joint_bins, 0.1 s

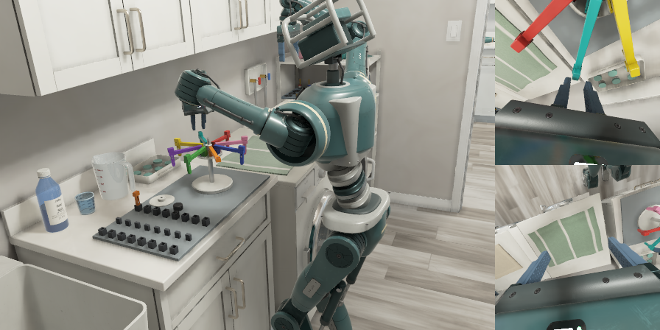R joints 164 53 -127 91 -49 116 -146, 345 -331 419, 0 0 -100, 0 100 0, 110. L joints 118 19 -112 83 111 -60 19, 557 17 208, 30 -26 -92, 65 76 0, 26. Torso joints 421. Base. Camera -471 1254 680, 51 -77 -37, -85 -53 -6

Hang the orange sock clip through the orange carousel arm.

128 128 128 128 128 128 128 255 129 137 127 130 134 122 110 60 128 128 128 128
